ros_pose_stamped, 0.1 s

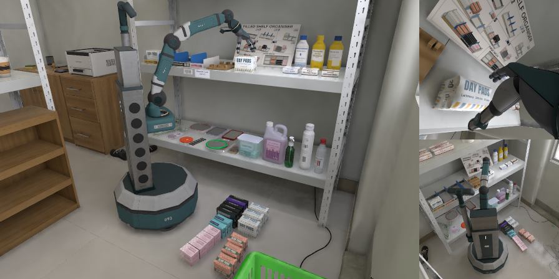R 623 -89 1059, 7 -28 -96, 98 20 2, 96, tips 15 -17 120, 21 105 124, 4 105 125. Base. Camera -311 -1660 1253, 36 84 -40, 92 -40 -1
pose: {position: {x: 0.6231, y: -0.0894, z: 1.0586}, orientation: {x: 0.625, y: 0.767, z: -0.087, w: 0.118}}
gripper: {position: 0.0960}
thumb: {thumb_x: 0.0152, thumb_y: -0.0175, thumb_z: 0.1202}
index: {index_x: 0.0208, index_y: 0.1047, index_z: 0.1243}
middle: {middle_x: 0.0042, middle_y: 0.1046, middle_z: 0.1250}
base: {forward: 0.0000, left: 0.0000, turn_left: 0.000}

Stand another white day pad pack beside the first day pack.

pose: {position: {x: 0.6221, y: -0.0884, z: 1.0582}, orientation: {x: 0.512, y: 0.817, z: -0.136, w: 0.230}}
thumb: {thumb_x: 0.0152, thumb_y: -0.0105, thumb_z: 0.1232}
index: {index_x: 0.0209, index_y: 0.1036, index_z: 0.1255}
middle: {middle_x: 0.0042, middle_y: 0.1026, middle_z: 0.1250}
base: {forward: 0.0001, left: 0.0000, turn_left: 0.000}
